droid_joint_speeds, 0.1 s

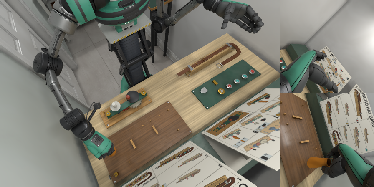R joints 28 56 -21 88 57 -57 -28, 558 -420 139, 17 -31 -94, 85 52 -1, 13, tips 15 27 124, 15 66 125, 6 44 66, -10 40 59, -21 40 53. L joints 2 -1 16 140 19 -55 74, 486 260 391, 80 -60 -5, -60 -80 -2, 96, tips 15 12 123, 21 -106 124, 4 -106 125, -13 -107 122, -28 -104 102. Torso joints 400. Base. Camera 684 -247 770, -40 14 -91, 51 86 -9

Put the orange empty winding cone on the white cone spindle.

[-0.23, 0.44, 0.29, 0.72, 0.29, -0.25, 0.25, 1.00, 0.000, 0.000, 0.000, 0.000, 0.000, 0.000, 0.001, 0.001, -0.029, 0.000, 0.000, 0.000, -0.004, 0.010, -0.014, 0.00, 0.00, 0.00, 0.00, 0.00, 0.00, 0.00, 0.00, 0.000, 0.000, 0.000, 0.000, 0.000, 0.000, 0.000, 0.000, 0.000, 0.000, 0.000, 0.000, 0.000, 0.000, 0.000, 0.000, 0.000, 0.000, 0.00]
